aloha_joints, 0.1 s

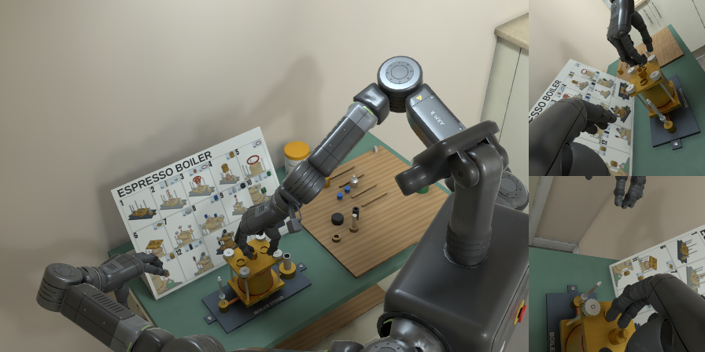R joints 111 32 -117 115 62 -48 67, 459 -43 190, 0 0 -100, 86 51 0, 29, tips 15 25 124, 24 69 125, 6 69 125, -10 40 66, -21 39 59. L joints 78 22 -45 31 103 -99 -88, 596 194 209, -4 -28 -96, 10 95 -28, 96, tips 15 12 123, 21 -106 124, 4 -106 125, -13 -107 122, -28 -104 102. Torso joints 291. Base. Camera -147 727 1281, 45 -60 -66, -83 -56 -6
[1.357, 0.387, -0.782, 0.534, 1.795, -1.720, -1.532, 1.00, 0.015, 0.012, 0.123, 0.021, -0.106, 0.124, 0.004, -0.106, 0.125, -0.013, -0.107, 0.122, -0.028, -0.104, 0.102, 1.940, 0.557, -2.039, 2.009, 1.075, -0.836, 1.175, 0.31, 0.015, 0.025, 0.124, 0.024, 0.069, 0.125, 0.006, 0.069, 0.125, -0.010, 0.040, 0.066, -0.021, 0.039, 0.059, 0.291, 0.000, 0.000, 0.000]

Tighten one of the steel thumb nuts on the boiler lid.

[1.358, 0.391, -0.781, 0.542, 1.796, -1.721, -1.525, 1.00, 0.015, 0.012, 0.123, 0.021, -0.106, 0.124, 0.004, -0.106, 0.125, -0.013, -0.107, 0.122, -0.028, -0.104, 0.102, 1.959, 0.565, -2.078, 1.921, 1.339, -0.625, 0.686, 0.31, 0.016, 0.024, 0.124, 0.025, 0.069, 0.125, 0.006, 0.070, 0.125, -0.010, 0.040, 0.066, -0.021, 0.039, 0.059, 0.289, 0.000, 0.000, 0.000]
